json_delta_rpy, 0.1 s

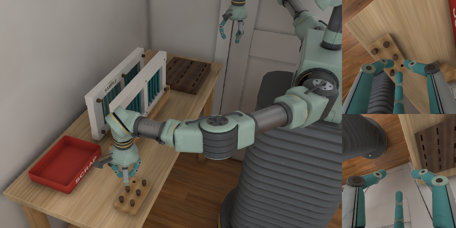R 394 -269 268, 0 0 -100, 64 -77 0, 62, tips 0 -39 147, 33 19 146, -34 20 147. L 555 497 57, 3 -1 -100, 100 1 3, 25, tips 0 21 146, 18 -10 147, -18 -10 147. Base. Camera 181 1078 847, 28 -74 -61, -93 -37 2

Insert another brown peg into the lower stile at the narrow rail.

{"left": {"position": {"x": -0.1, "y": 0.2, "z": -0.3}}}
